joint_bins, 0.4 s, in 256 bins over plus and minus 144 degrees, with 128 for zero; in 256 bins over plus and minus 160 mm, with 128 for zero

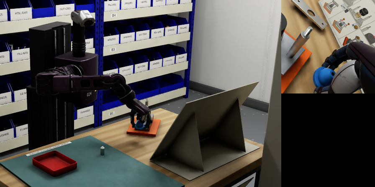R joints 129 70 -122 105 91 -57 21, 507 -295 60, 0 0 -100, 97 25 0, 34, tips 12 13 105, 20 59 106, 6 60 105, -8 34 48, -18 34 44. Torso joints 502. Base. Camera 1176 -1876 759, -37 87 -31, 91 40 4

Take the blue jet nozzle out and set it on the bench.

124 129 127 130 124 132 130 60 128 128 128 128 128 128 128 128 128 128 128 128 128 128 128 128 128 128 128
